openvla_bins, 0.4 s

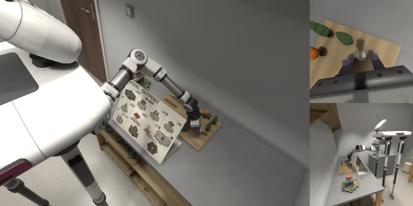R 270 161 1088, 36 69 63, -19 71 -67, 49. Base. Camera 931, 7 -67 -74

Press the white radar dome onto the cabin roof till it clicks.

130 133 133 128 127 128 102 128 128 128
